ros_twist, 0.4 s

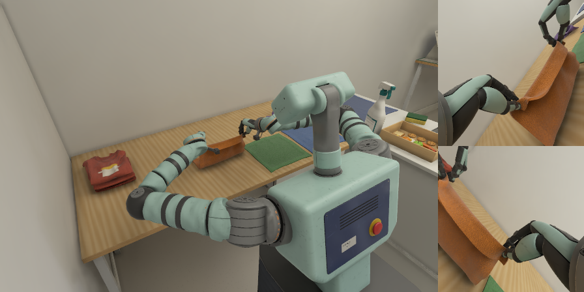R 649 -103 910, 46 10 -88, 87 18 47, 0, tips 12 33 105, 18 44 105, 3 41 107. L 650 103 912, 41 -22 -88, -78 41 -47, 0, tips 15 -34 105, 18 -47 107, 4 -44 105. Base. Camera -220 474 1523, 74 -38 -55, -48 -88 -4

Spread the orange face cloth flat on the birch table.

right_twist: {linear: {x: -0.106, y: -0.001, z: -0.082}, angular: {x: -0.03, y: 0.22, z: -0.08}}
right_gripper: {position: 0.000}
right_thumb: {thumb_x: 0.000, thumb_y: 0.000, thumb_z: 0.000}
right_index: {index_x: 0.000, index_y: 0.000, index_z: 0.000}
right_middle: {middle_x: 0.000, middle_y: 0.000, middle_z: 0.000}
left_twist: {linear: {x: -0.103, y: -0.001, z: -0.082}, angular: {x: 0.11, y: 0.19, z: -0.04}}
left_gripper: {position: 0.000}
left_thumb: {thumb_x: 0.000, thumb_y: 0.000, thumb_z: 0.000}
left_index: {index_x: 0.000, index_y: 0.000, index_z: 0.000}
left_middle: {middle_x: 0.000, middle_y: 0.000, middle_z: 0.000}
cmd_vel: {linear: {x: 0.000, y: 0.000}, angular: {z: 0.000}}
